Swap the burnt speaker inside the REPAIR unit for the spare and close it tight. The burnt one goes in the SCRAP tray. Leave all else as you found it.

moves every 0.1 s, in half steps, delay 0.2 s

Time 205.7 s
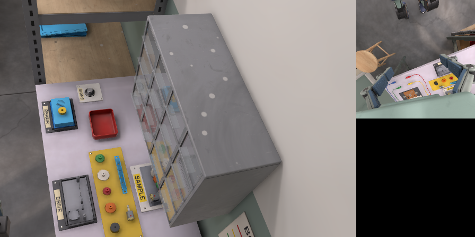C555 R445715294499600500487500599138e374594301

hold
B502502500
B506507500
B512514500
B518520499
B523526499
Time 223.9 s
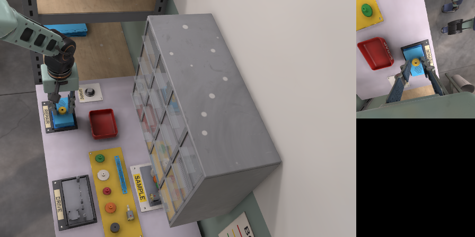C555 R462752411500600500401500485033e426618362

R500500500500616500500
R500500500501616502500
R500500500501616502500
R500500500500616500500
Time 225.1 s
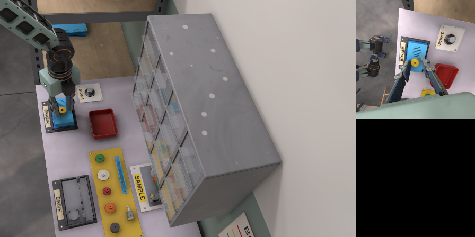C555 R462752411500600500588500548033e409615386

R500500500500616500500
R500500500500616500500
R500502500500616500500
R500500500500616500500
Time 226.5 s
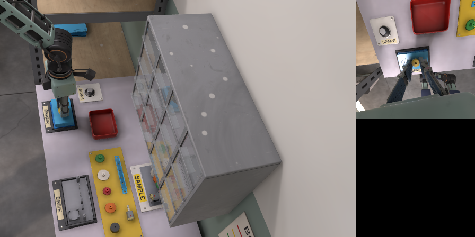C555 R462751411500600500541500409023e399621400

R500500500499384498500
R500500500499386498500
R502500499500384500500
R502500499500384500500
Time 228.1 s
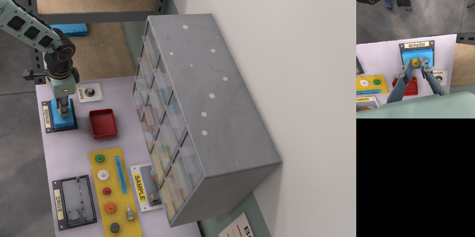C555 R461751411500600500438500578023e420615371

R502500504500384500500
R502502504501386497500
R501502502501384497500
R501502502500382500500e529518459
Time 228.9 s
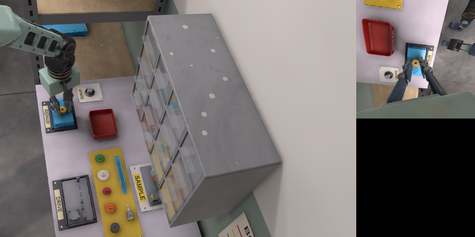C555 R462751411500600500437500422023e431621355

R500502500500384500500
R500502500500384500500
R500502500500382500500
R499502498500392500511
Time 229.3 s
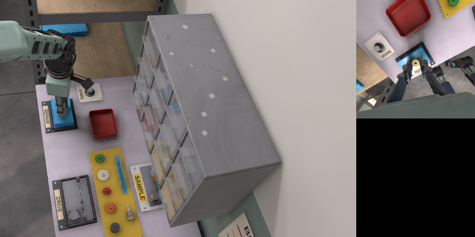C555 R462751411500600500509500400023e434624350

R499502498499434498500
R500502500499476498500
R498500501
hold
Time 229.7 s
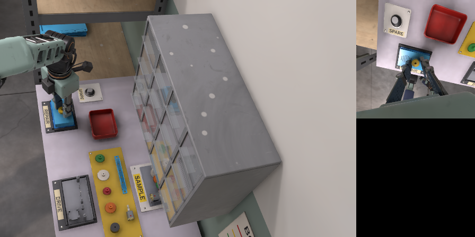C555 R462752411500600500575500434034e438629344

hold
hold
R500500500501550502500
R500500500501600502500
R501500502500616500500e482478527
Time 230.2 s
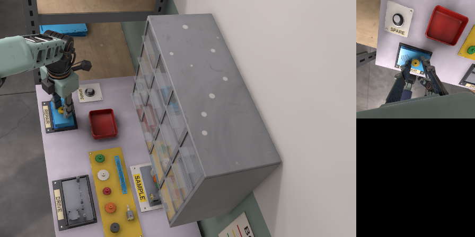C555 R461752411500600500571500430034e437628345

R500500500500616500500
R500500500501616502500
R500498500501616502500
R500498500500616500500
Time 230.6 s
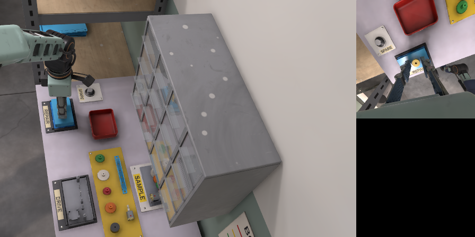C555 R461752411500600500492500400034e433623352

R500500500500616500500
R500500500500616500500
R500500500500616500500
R498500501500614500500
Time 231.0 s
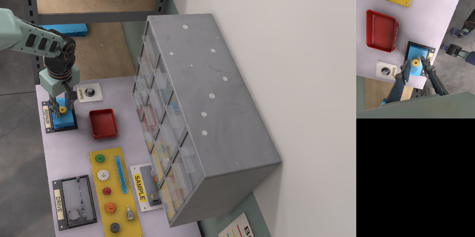C555 R462752411500600500423500436034e429620357

R500500500500614500500
R500500500500616500500
R500500500501616502500
R500498500503616501500
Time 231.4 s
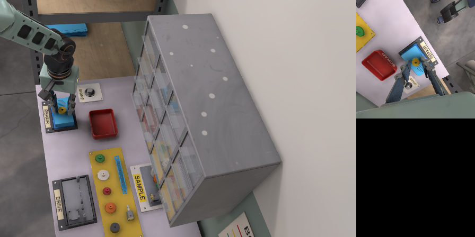C555 R462752411500600500402500519034e423617365

R502498499500616500500
R500500500500616500500
R501500502500616500500
R500500500500618500500
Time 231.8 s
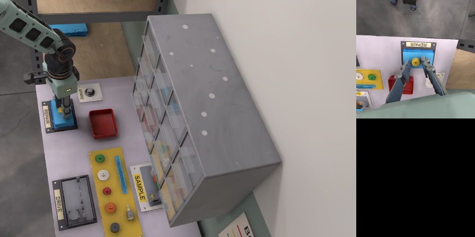C555 R462751411500600500463500593034e417615375

R500500500500616500500
R499500498500614500500
R499500498501616502500
R498502501501616502500
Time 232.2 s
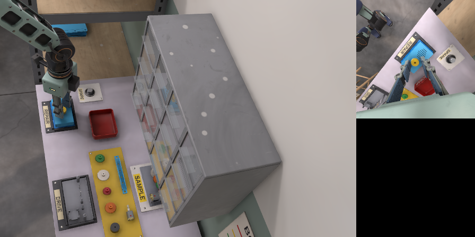C555 R462751411500600500550500587034e411615382

R500502500500614500500
R500500500500616500500
R500500500500616500500
R500500500500616500500
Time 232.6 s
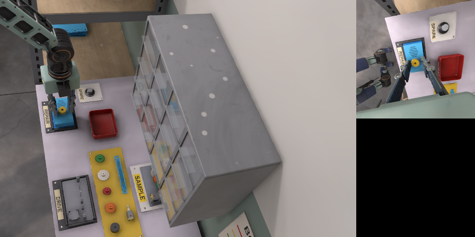C555 R462751411500600500596500527034e407616388

R500500500500618500500
R500500500500618500500
R500500500500606500466
R500502500500566500500
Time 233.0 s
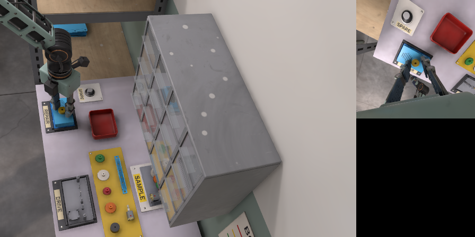C555 R462751411500600500581500441034e402618396

R500500500500522500500
hold
R500500500
hold
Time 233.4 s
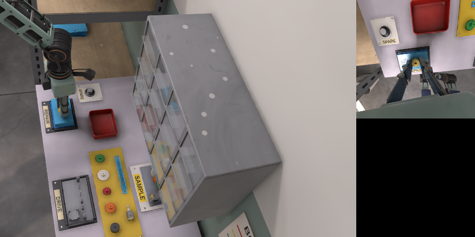C555 R462751411500600500541500409024e398621400

hold
hold
R500500500500450500500
R500500500498400501500
R499500498497386499500
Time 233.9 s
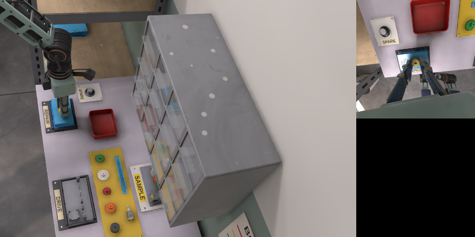C555 R462751411500600500546500411023e399620399

R500500500499384498500
R502500499500384500500
R502500499500382500500
R502500499500384500500
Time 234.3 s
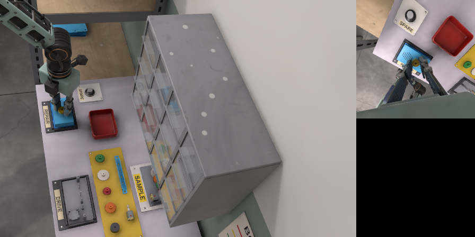C555 R462751411500600500598500478023e405617392

R502500499499386498500
R502500499499384498500
R502500499502382499500
R504500498502384499500
